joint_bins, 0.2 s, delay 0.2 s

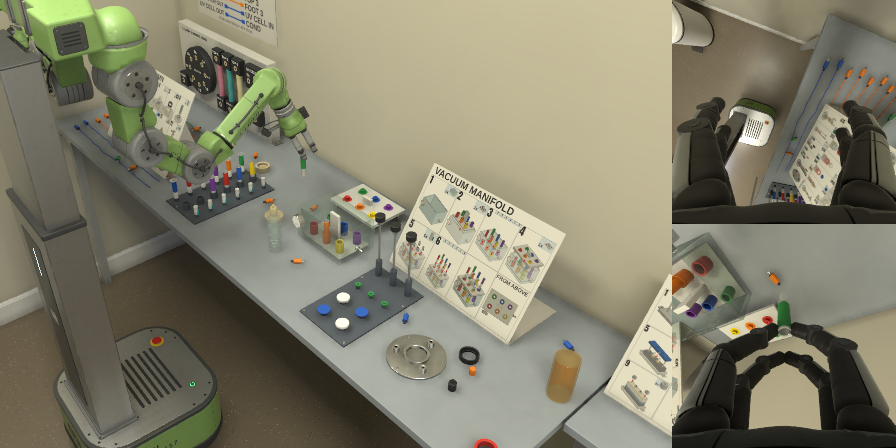R joints -6 3 36 84 125 126 68, 592 -190 199, 38 -14 -91, 35 94 1, 10, tips 18 -12 146, 18 14 146, -18 6 143, -18 -6 143. L joints 85 11 79 26 113 156 -133, 121 687 284, 0 -1 -100, 95 32 0, 126, tips 18 74 147, 18 -74 147, -18 -74 147, -18 74 147. Torso joints 782. Base. Camera -469 -1647 1204, 51 64 -58, 78 -63 0

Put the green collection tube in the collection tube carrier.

145 134 125 123 125 129 135 0 128 128 128 128 128 128 128 128 128 128 128 128 128 128 128 128 128 128 128 255 128 128 128 128 128 128 128 128 128 128 128 128 128 128 128 128
